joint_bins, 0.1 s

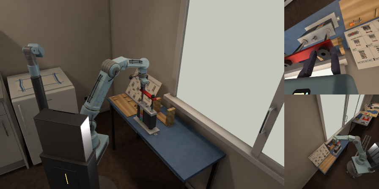R joints 38 27 10 81 -30 86 3, 518 -278 333, -1 0 -100, 83 56 0, 40. Torso joints 450. Base. Camera -909 -572 1108, 85 17 -50, 22 -98 3

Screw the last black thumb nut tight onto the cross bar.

133 126 136 132 126 127 91 140 128 128 128 128
